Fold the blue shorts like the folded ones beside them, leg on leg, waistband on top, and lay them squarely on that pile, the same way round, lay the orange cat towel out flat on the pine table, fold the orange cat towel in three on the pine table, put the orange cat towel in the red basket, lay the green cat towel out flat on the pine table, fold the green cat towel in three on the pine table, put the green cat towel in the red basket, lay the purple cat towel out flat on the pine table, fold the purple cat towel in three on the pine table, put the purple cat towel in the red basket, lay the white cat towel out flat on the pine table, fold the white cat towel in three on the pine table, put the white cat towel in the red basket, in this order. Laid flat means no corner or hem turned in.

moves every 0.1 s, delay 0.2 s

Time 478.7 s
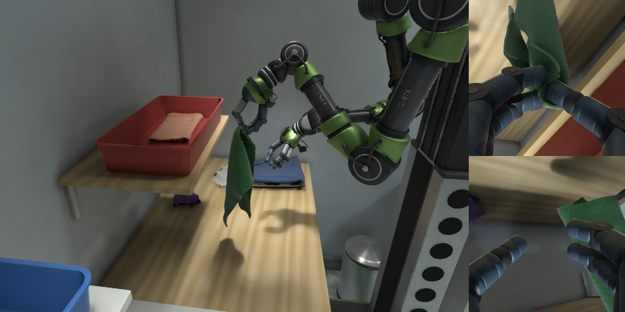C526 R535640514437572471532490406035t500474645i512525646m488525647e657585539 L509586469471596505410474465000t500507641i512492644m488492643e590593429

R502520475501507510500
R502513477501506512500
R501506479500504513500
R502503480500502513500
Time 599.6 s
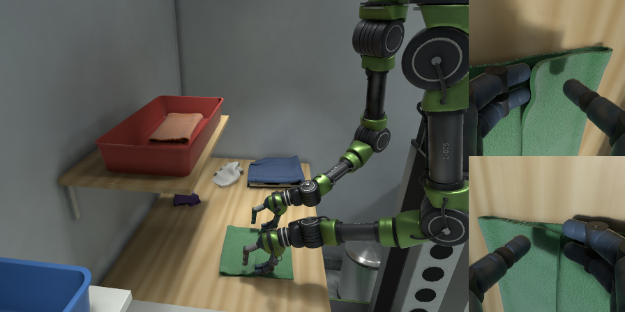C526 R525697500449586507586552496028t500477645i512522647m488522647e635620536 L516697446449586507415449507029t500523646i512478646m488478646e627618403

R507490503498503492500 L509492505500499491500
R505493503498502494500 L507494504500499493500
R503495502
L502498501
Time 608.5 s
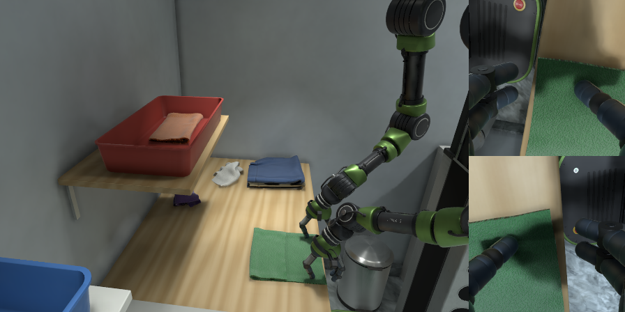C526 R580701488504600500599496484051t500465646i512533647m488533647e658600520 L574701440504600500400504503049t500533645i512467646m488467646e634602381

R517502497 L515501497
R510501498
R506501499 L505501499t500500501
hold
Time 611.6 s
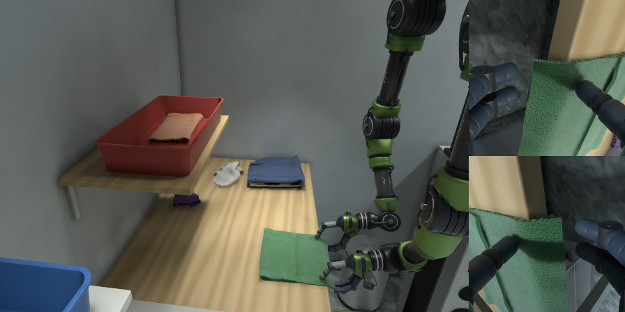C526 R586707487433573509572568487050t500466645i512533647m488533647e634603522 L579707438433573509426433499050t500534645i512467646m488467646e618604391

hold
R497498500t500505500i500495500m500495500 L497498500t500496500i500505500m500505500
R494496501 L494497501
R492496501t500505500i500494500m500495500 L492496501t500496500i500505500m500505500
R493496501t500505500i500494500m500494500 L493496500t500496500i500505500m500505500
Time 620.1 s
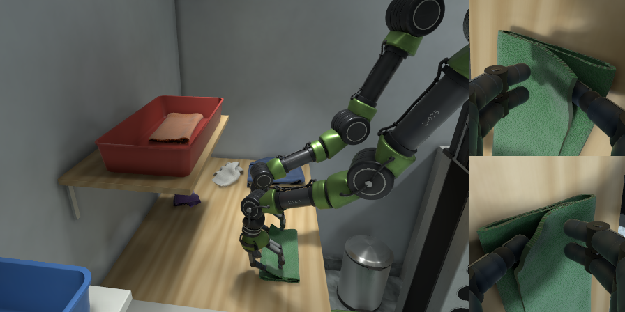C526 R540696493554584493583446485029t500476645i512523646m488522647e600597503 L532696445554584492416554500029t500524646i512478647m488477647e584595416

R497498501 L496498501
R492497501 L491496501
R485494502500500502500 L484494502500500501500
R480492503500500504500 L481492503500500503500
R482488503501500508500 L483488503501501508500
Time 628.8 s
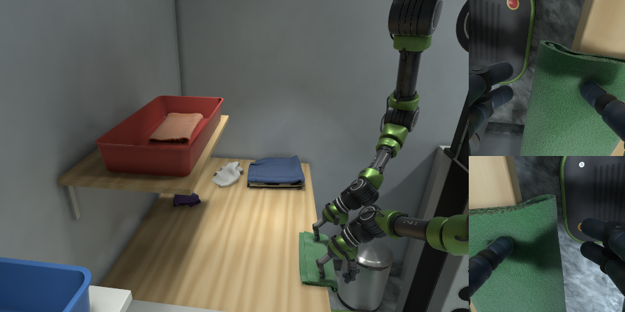C526 R588701483492600501598508483060t500461645i512538646m488538647e656598533 L582701439493600501400493503059t500538645i512463647m488462646e631600372

R502500500501499506500t500496500 L502500500502500506500t500506501
R503500500502499511500t500496500m500505500 L503501500502500511500t500506501m500495500
R502502500503500515500t500496500 L502502501503500515500t500505501i500498500
R501505500503500517500t500497500 L501504501503500518500t500504500
R499507499502500518500t500497500i500501500 L499506502503500519500
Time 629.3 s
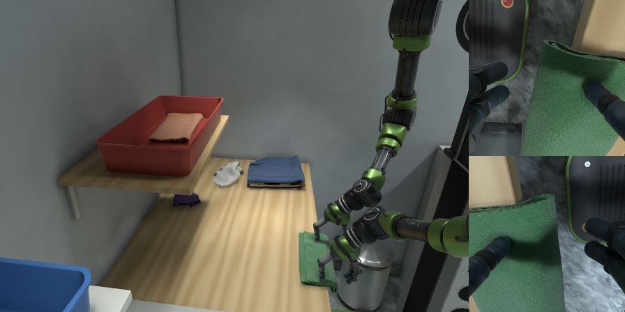C526 R589701483484599502597516484067t500458645i512542646m488542647e653598536 L583701439484599502401484502069t500543646i512457647m488458647e628599369

R498507499502500519500 L498508502503500519500t500500499
R497507499502500519500t500499500 L498508501503500519500
R497507500503500519500 L497507501503501519500t500498500
R495508500503500519500t500501500 L496507501503501519500
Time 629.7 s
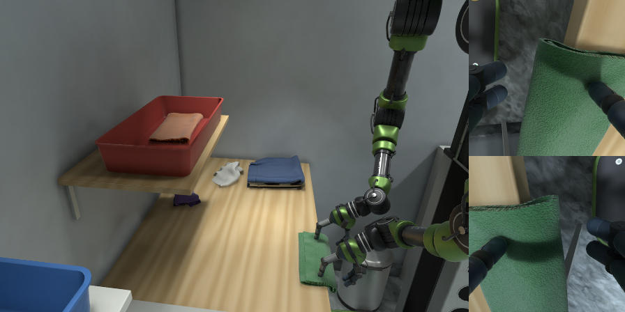C526 R588703483463593505592537484071t500455645i512543646m488543647e643599536 L582703439463593505407463501072t500546645i512457647m488457646e620601373

R493508500503500519500 L494507502503500519500
R491507500503499518500 L492507502503500519500
R489505501502500515500 L489506502503500516500
R488504502502500511500 L487504502502500512500
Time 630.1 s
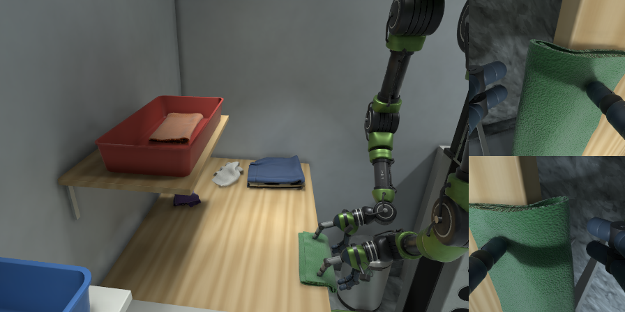C526 R586706483445583508582555486070t500455645i512543646m488543647e637602530 L580705439445583508416445500070t500544645i512457647m488457646e618602380

R489502502501500507500 L488502502501500507500
R491501502501500504500 L491501501
L495501500500500502500
L498500500
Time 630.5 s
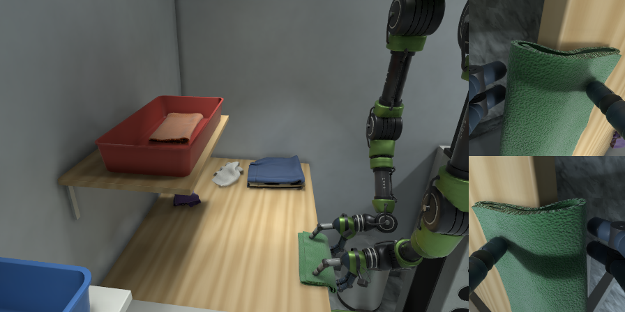C526 R581707484433574509573568487070t500456645i512543646m488543647e636603519 L575707440432573510427432499070t500544645i512457647m488457646e619604392

hold
R500500500
hold
hold
R501499500t500505500i500495500m500495500 L501499500t500495500i500505500m500505500
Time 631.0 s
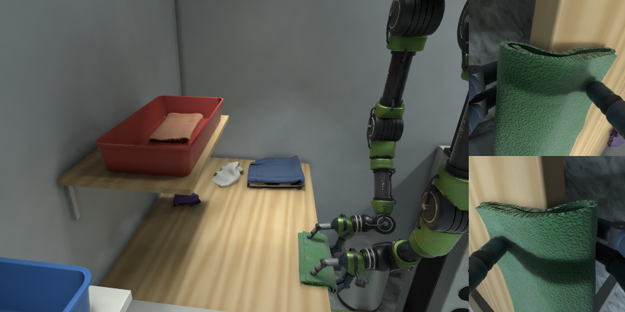C526 R580707484432573509572568488070t500456645i512543646m488543647e636603519 L574707440431572510427431499070t500544645i512457647m488457646e619604393

R501498500 L502498500
R502497500t500505500i500495500m500495500 L502497500t500495500i500505500m500505500
R503496499t500505500i500495500m500495500 L503496499t500495500i500505500m500505500
R503496499t500505500i500495500m500495500 L503496499t500495500i500505500m500505500
R503496499t500505500i500495500m500495500 L503496499t500495500i500505500m500505500
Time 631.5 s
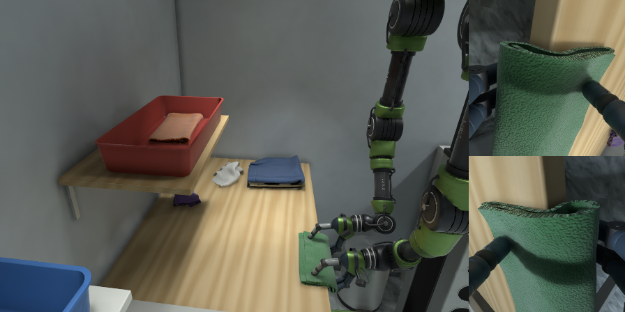C526 R581706484432573509572568487061t500460645i512538646m488538647e636603520 L574706440431572510427431499061t500539646i512462647m488462647e619604391

R503496499t500505500i500495500m500495500 L503496500t500495500i500505500m500505500
R503496499t500505500i500495500m500495500 L503496499t500495500i500505500m500505500
R503496500t500505500i500495500m500495500 L503496500t500495500i500505500m500505500
R503496500t500505500i500495500m500495500 L503496499t500495500i500505500m500505500
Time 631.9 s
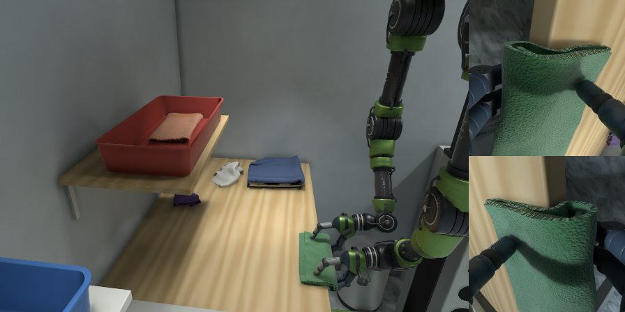C526 R582705483432573509572568488050t500466645i512533646m488533647e636603521 L575705440432572510427431499050t500534646i512467647m488467647e619604390

R504496500t500505500i500495500m500495500 L503496500t500495500i500505500m500505500
R504496499t500505500i500495500m500495500 L504496500t500495500i500505500m500505500
R503496499t500505500i500495500m500494500 L503496500t500495500i500505500m500505500
R503496499t500505500i500495500m500495500 L503496499t500495500i500505500m500505500
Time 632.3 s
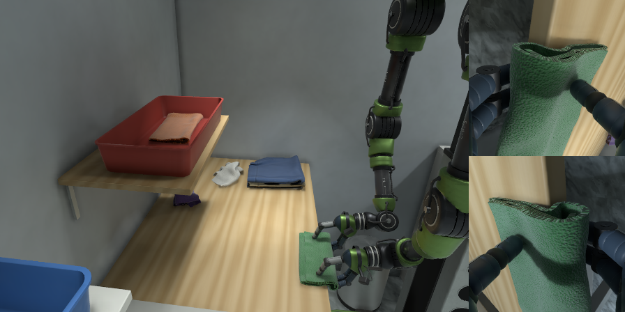C526 R582704484432573509572568488040t500471646i512528647m488528647e635603523 L576704440431572510427431499040t500529646i512472647m488472647e618604388

R503496500t500505500i500495500m500494500 L503496499t500495500i500505500m500505500
R503496499t500505500i500495500m500494500 L503496499t500495500i500505500m500505500
R503496499t500505500i500495500m500494500 L503496499t500495500i500505500m500505500
R503496500t500505500i500495500m500494500 L503496500t500495500i500506500m500505500
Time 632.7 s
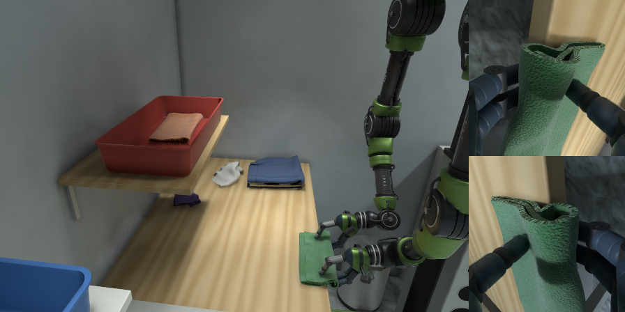C526 R584703483432573509572568488027t500477646i512522647m488521647e635603524 L577702440431572510427431499027t500522646i512478647m488478647e617603387

R503496500t500505500i500495500m500494500 L503496500t500495500i500506500m500505500
R503496500t500505500i500495500m500494500 L503496500t500494500i500506500m500505500
R503496499500500501500t500505500i500495500m500494500 L503497499t500494500i500506500m500506500
Rt500506500i500495500m500494500 L503497499t500494500i500506500m500506500
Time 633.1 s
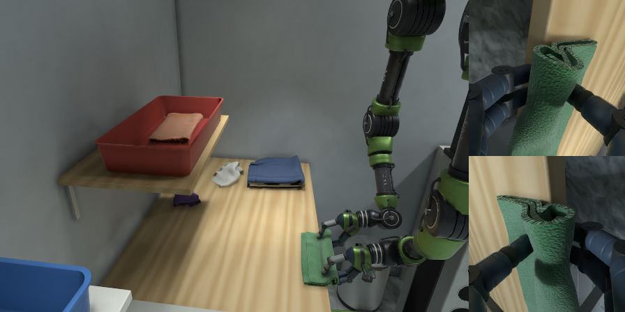C526 R584701483432573509572568488016t500483646i512516647m488515647e634602526 L578701440431572510427431499017t500517646i512484647m488483647e617603385

R502498499t500506500i500495500m500493500 Lt500494499i500507499m500507499
Rt500507499i500494500m500493499 Lt500493499i500508499m500507499
Rt500503499i500494500m500492499 Lt500498499i500509499m500508499
Ri500493499m500491498 Li500504498
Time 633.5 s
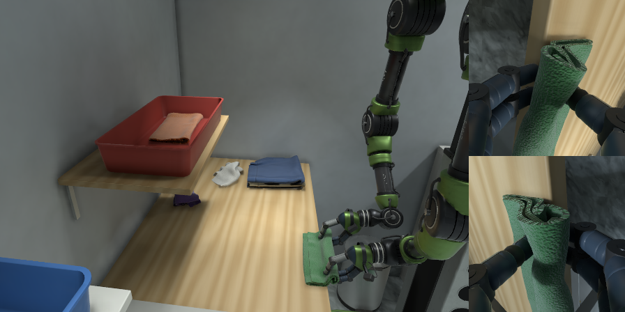C526 R585700483432573509571569488010t500485647i512513647m488511648e634602526 L579700440431572510427431499010t500514647i512487648m488486648e616603385

Ri500492498m500496498 Lm500509499
Ri500491498 Lm500509499
Ri500492499 Lm500509498
Rt500510496i500493497m500492497 Lt500491496i500508497m500509496
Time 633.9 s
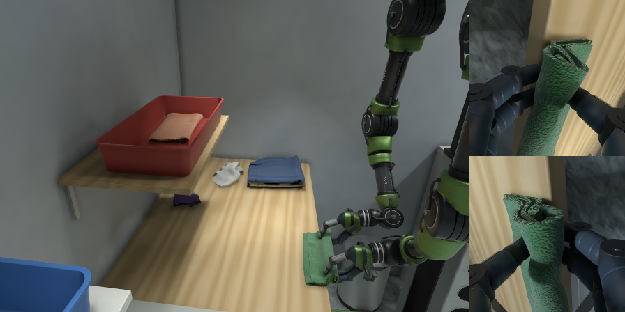C526 R585700483432573509571569488008t500483647i512510648m488508648e634602526 L579700440431572510427431499010t500515647i512488648m488490648e616603385

Rt500523489i500484492m500482492 Lt500478490i500517493m500518491
Rt500533481i500476486m500473486 Lt500468481i500526487m500526485
Rt500536478i500473484m500472484 Lt500465478i500528485m500528483
Lt500466479
R500498500 L500498500i500526486
R498490501500500498500 L498490500500500498500
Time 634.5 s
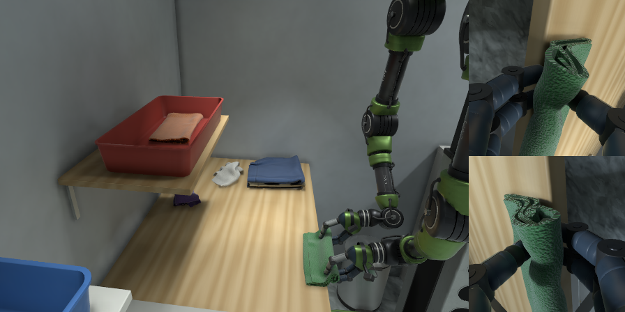C526 R585700483432573509572569488004t500486646i512507647m488506647e634602526 L579700440432572510427431499005t500513645i512490647m488493647e616603385

R494480501499501496500 L495480501499499496500
R488466502499501495500 L488467501499499495500
R481456502499501495500 L482457502499500495500
R476451503499500496500t500534479 L475452501499500495500
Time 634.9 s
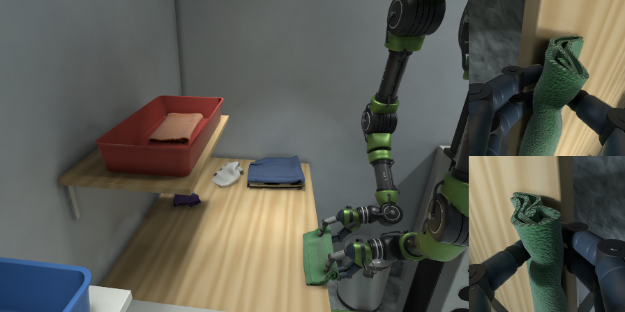C526 R584696483434575509574566487004t500486646i512507647m488507647e635601530 L578696440434574509425434499005t500513645i512490647m488493647e616602381

R472450503499500497500 L472450501499500496500
R470450503500500498500 L470450501500500497500
R469451503500500498500 L469451501500500498500
R469451503500500498500 L469451501500500499500
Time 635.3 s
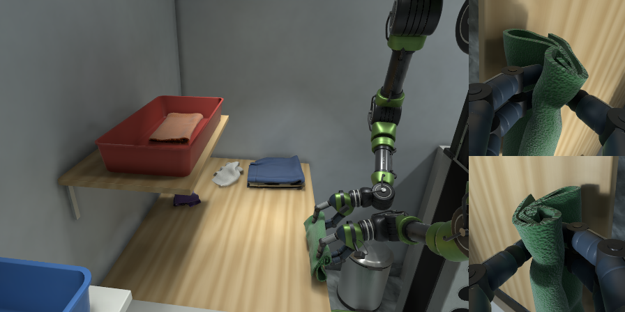C526 R576681484439579509578561486004t500486646i512507647m488507647e645597541 L570681440439579508421439500005t500513645i512490647m488493647e621599367

R469451502 L468452501500500499500
R469452502499500499500 L468452501500500499500
R469452502499500499500 L468452501500500499500
R468452501500500499500 L469452500500500499500
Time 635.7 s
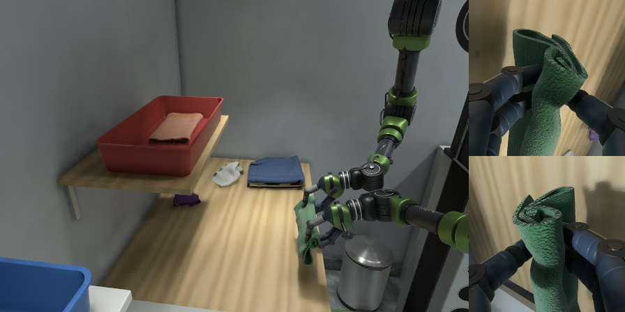C526 R565664484442581509579559486004t500486645i512508647m488507647e658595541 L559664441442581508419441500005t500513645i512490647m488493647e632596362

R468452501500500499500 L469452500500500499500
R469452500500500499500 L469452500500500499500
R469452501500500499500 L468452500499500499500
R469452500500500499500 L468452500499500499500
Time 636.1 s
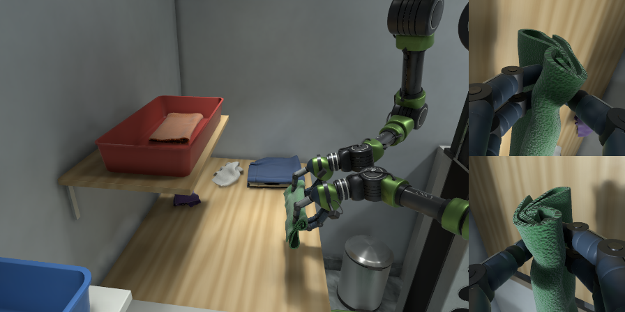C526 R553646484444582508581557486004t500486645i512508647m488507647e664596532 L547646441444582508418443500005t500513645i512490647m488493647e642596367

R469452501500500499500 L469452499500500499500
R469452500499500499500 L469452499500500499500
R470451500499500499500 L470451498500500499500
R471451499500500499500 L470451498
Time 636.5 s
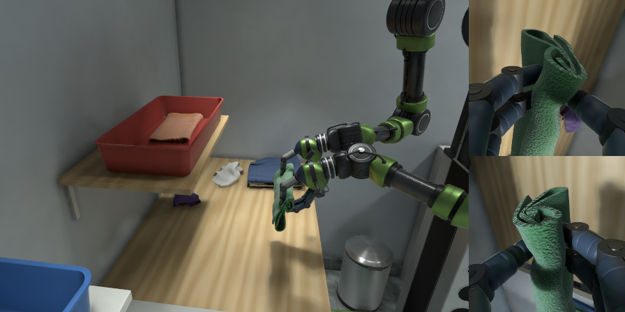C526 R544631484445583508582556486004t500486645i512508647m488507647e661598526 L538631441445583508417445500005t500513645i512490647m488493647e643598374

R472450499500500499500 L472450498500500499500
R473450498 L473450497
R474450498 L474449497
R476449497 L475449496
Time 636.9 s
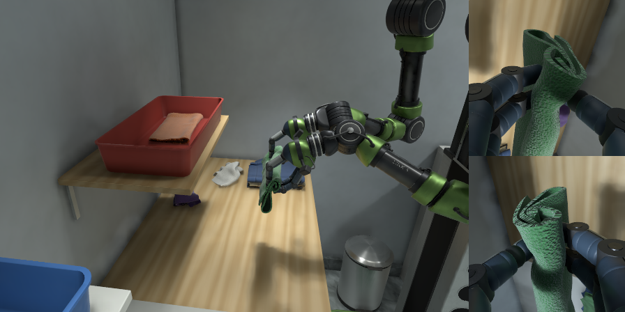C526 R533615484446584508583555486004t500486645i512508647m488507647e652602517 L527615441446584508416446501005t500513645i512490647m488493647e638601383

R477448496 L476448496
R477448496 L477448495
R477448495 L477448495
R476449495 L477449494
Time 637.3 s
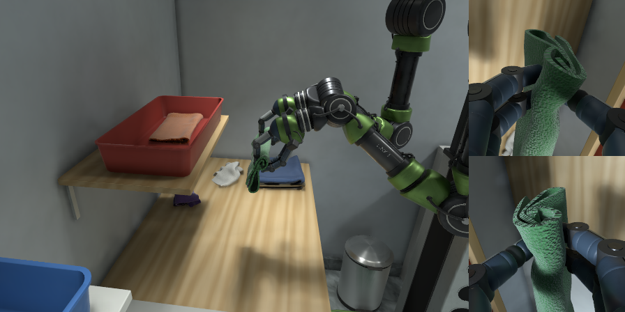C526 R523595482446584507583555486004t500487645i512508647m488507647e634604507 L517595439446584508416446501005t500513645i512490647m488493647e624604396

R476449495 L476449494
R474450495 L473450494500499500500
R471452495 L471451494
R468454495500500499500 L467454494
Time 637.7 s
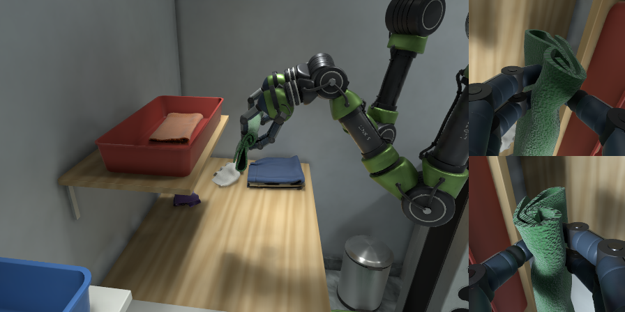C526 R516580481446584508583555486004t500487645i512508647m488507647e620603501 L510580437446584508416446501005t500513645i512490647m488493647e612604403

R464457496 L465457495
R461460496 L461460495500500499500
R459463496 L460463495
R461468497 L461467496
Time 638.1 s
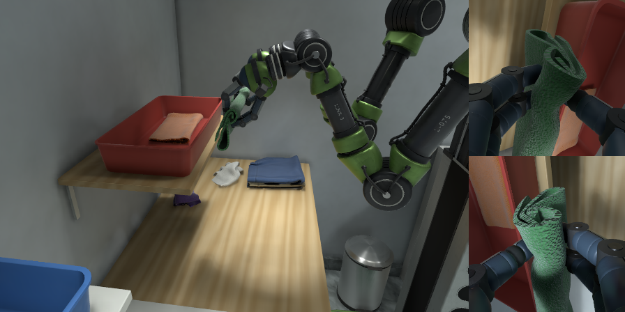C526 R502564479447584508583553486004t500487645i512508647m488507647e596594492 L496564435447584508416446500005t500513645i512490647m488493647e586597412

R465473498500500500500 L465473497
R472480498 L472479497499500500500
R480486499 L480486498
R489492500 L489492499
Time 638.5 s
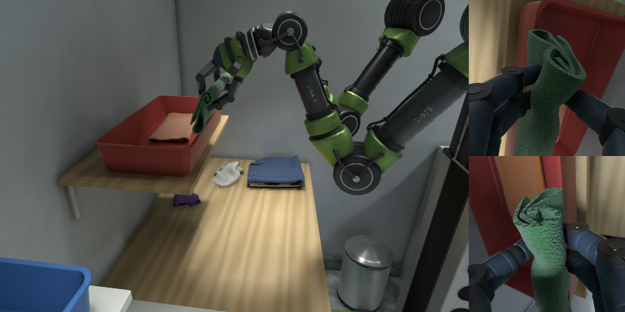C526 R490555477448585508584553486004t500487645i512508647m488507647e584587489 L484555434447585508415447500004t500513645i512490647m488493647e574590415

hold
hold
R502500501499501500500
hold
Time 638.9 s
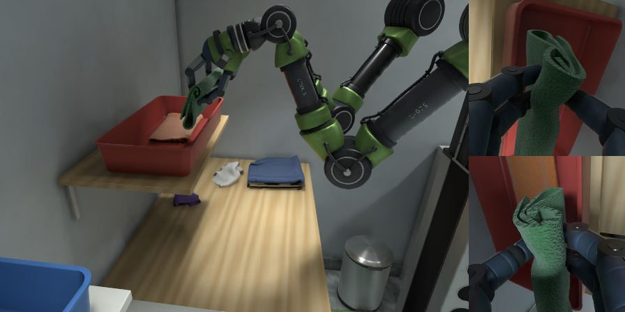C526 R486552477448585508584553486004t500487645i512508647m488507647e579583488 L480552434448585507415448501004t500513645i512490647m488493647e568587415

hold
hold
hold
R496498502 L496499501
R489497502 L489498502
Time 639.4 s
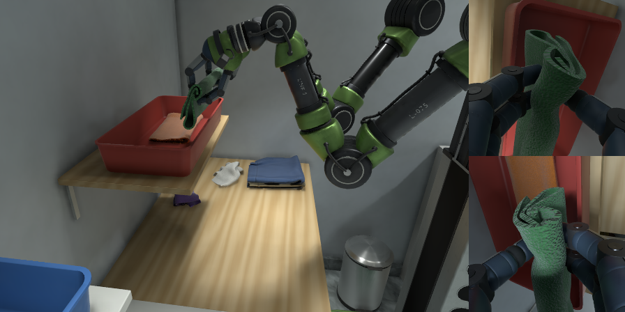C526 R486552477448585507584553485003t500487645i512508647m488507647e579583488 L480552434448585507415447501004t500513645i512490647m488493647e568587415

R479495503500500500500 L479498503501500500500
R471495504 L471498504501500499500
R465495505 L466499505
R464497506 L465499506
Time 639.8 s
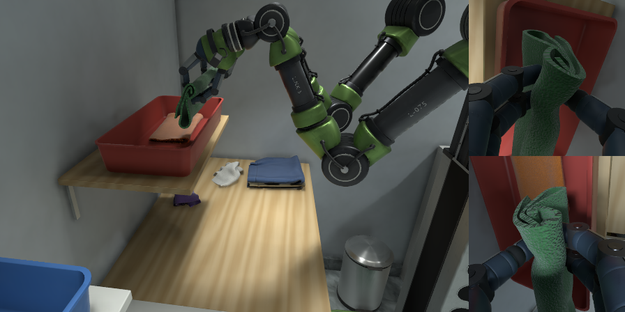C526 R480550478448585507584552486003t500487645i512508647m488507647e575580488 L474552435448585508415448501004t500513645i512490647m488493647e565584416

R464498506500500500500 L465499506500499500500
R465500506 L465500506
R465503506 L466503506
R466506506499500500500 L466507506500500500500
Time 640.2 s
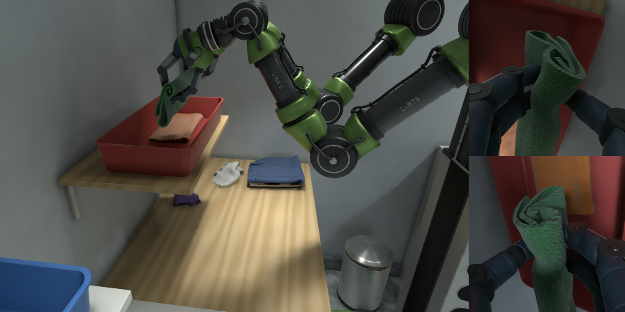C526 R468550479449586508584552486003t500487645i512508647m488507647e569575488 L462551436449586507414449500004t500513645i512490647m488493647e560580416

R467510505 L467512505
R468514505499500499500 L468516505
R470518505 L470520505500500500500
R473520505 L473523505
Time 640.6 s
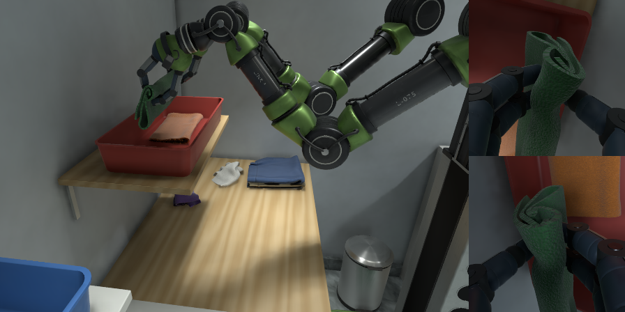C526 R455552481450586507585551486003t500487645i512508647m488507647e563568490 L449555438450586507414450500004t500512645i512490647m488493647e554574417

R478524505 L477527504
R482527504 L482531504500500500500
R486530503 L486534503
R489533502 L489536502
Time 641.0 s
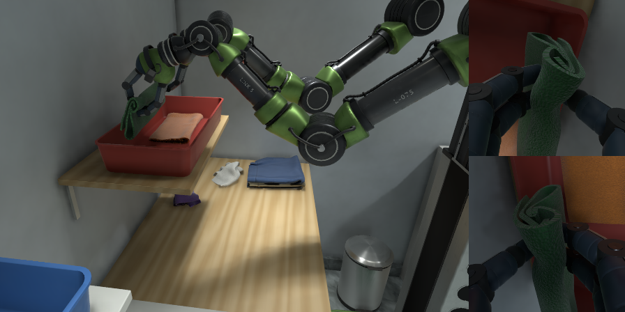C526 R447559482451587507586550486003t500487645i512508647m488507647e561566491 L441562439450587507413450501004t500512645i512490647m488493647e552572417

R492534502500500500500 L492537501
R495535501 L495538501
R501536501500500499500 L501538500500500499500
R507536500500501498500 L507536499500500498500
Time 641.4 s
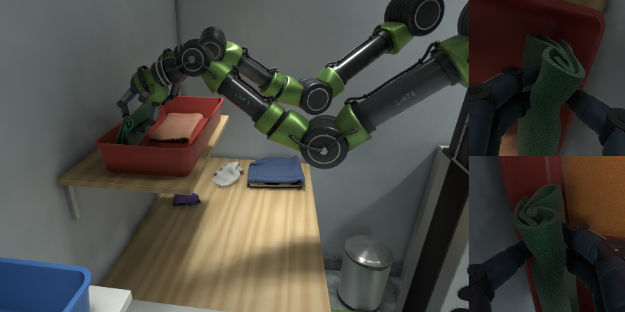C526 R442571483451587507586550486003t500487645i512508647m488507647e562568492 L436576440451587507413451501004t500512645i512490647m488493647e554575416

R516533499499501496500 L515532498500500496500
R523529497499500494500 L522528497499499494500
R527522496499500494500 L527521496499499493500t500468481
R527516496499500494500 L528516496499500493500i500527485
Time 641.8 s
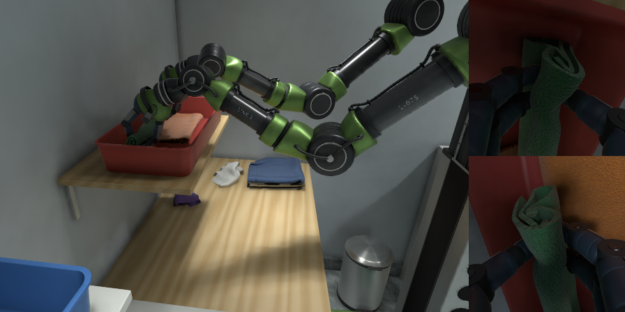C526 R444581482454588507587547485003t500487645i512508647m488507647e564571493 L438586439453588507412453501004t500512645i512490647m488493647e557578415

R524510497499500495500 L524509497499500495500
R519505498499500496500 L518505498499500496500
R512502499 L512502499
L506501499
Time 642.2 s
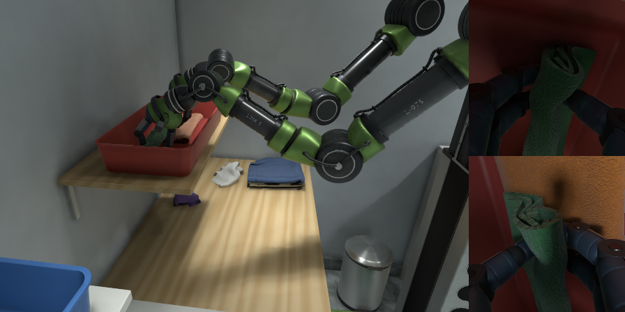C526 R453586481459591506590541485003t500487645i512508647m488507647e569576493 L447591438460591506409459501004t500512645i512489647m488492648e562582414

hold
hold
hold
hold
Rt500529484i500477487m500476487 L503499500t500472484i500523487m500524486
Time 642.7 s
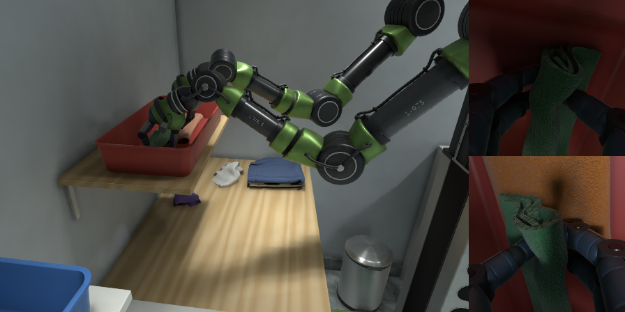C526 R455587481461592506591540485003t500487645i512508647m488507647e570577493 L449592438461592506408461501004t500512645i512489647m488492648e563583414

R503499501t500512493i500494494m500494494 Lt500489493i500508494m500507494
Rt500491500i500513499m500514499 L503499500t500510500i500489499m500486499
R503499500t500483501i500520500m500521500 L503498500t500518501i500483499m500480499
R503498500t500480502i500520500m500521500 L503498500t500520502i500481500m500479499
Rm500515500 L503498500i500487501m500486500
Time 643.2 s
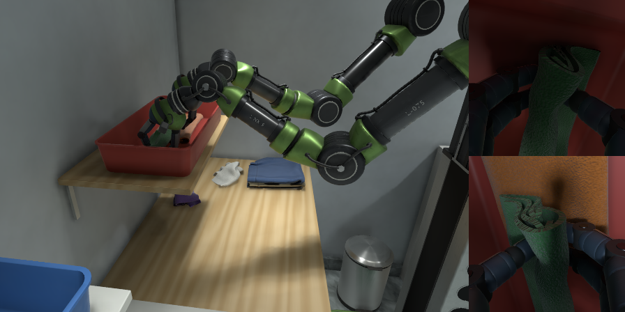C526 R455587481461592506591540485012t500485644i512514646m488514646e570577493 L449592438461592506408461501013t500515643i512484646m488486646e563583414

R504499500t500495500i500505500m500505500 L503499500t500505500i500495500m500495500
Rt500501500i500501500 L503499500t500500501i500500501
R503499500t500502500i500499500m500498500 L503499500t500498500i500501500m500502500
R503498500 L504499500i500501500
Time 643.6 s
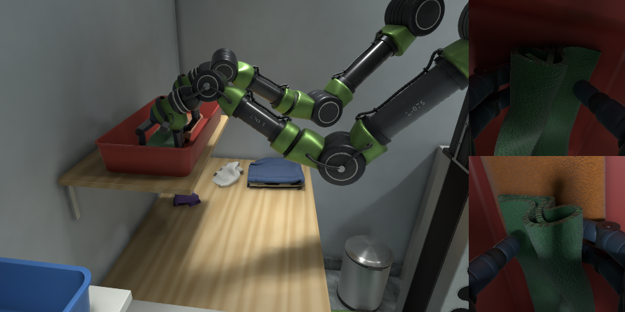C526 R456586481461592506591540485045t500468646i512531647m488531647e571578493 L450591438461592506408461501045t500532645i512470647m488469646e563583414

hold
R504499500i500499500 L504499500
hold
R503499500 L503499500
